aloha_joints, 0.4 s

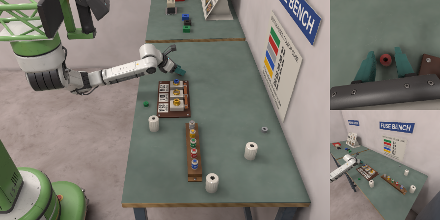R joints -98 48 83 102 150 57 -25, 795 466 25, 69 32 -65, 42 -91 0, 40. Torso joints 393. Base. Camera 722 -827 871, -1 76 -65, 100 -2 -4
[-1.717, 0.846, 1.455, 1.777, 2.613, 0.988, -0.439, 0.43, 0.393, 0.000, 0.000, 0.000]

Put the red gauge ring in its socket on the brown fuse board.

[-1.717, 0.846, 1.455, 1.776, 2.613, 0.987, -0.438, 0.17, 0.393, 0.000, 0.000, 0.000]
